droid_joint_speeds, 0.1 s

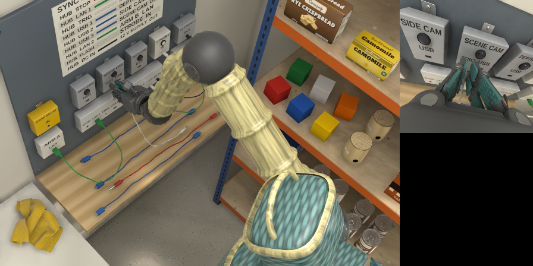R joints 136 -4 -7 117 2 44 7, 853 -286 315, 89 -12 -44, -13 -99 1, 10. Torso joints 784. Base. Camera 41 466 1696, 30 -48 -82, -76 -65 11

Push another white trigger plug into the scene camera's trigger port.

[-0.03, -0.04, 0.01, -0.10, 0.04, -0.08, -0.01, 1.00, 0.000, 0.000, 0.000, 0.00]
